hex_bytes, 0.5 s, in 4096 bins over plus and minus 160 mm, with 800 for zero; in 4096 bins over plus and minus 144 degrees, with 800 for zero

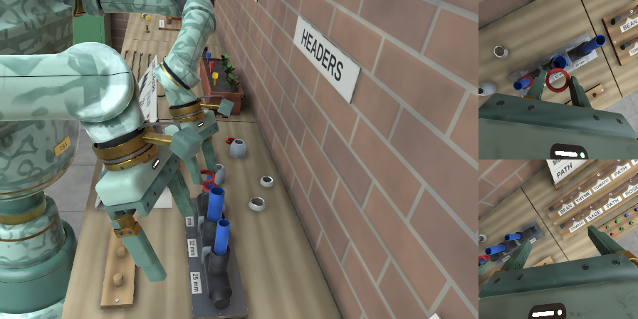R -42 366 372, 42 90 -9, -20 -1 -98, 110. L -14 478 681, 34 92 -22, -52 -1 -86, 44. Base. Camera 672, 7 54 84, 99 -12 0

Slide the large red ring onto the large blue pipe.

80080080080080080000087D7FBA67800800800AF2800800800
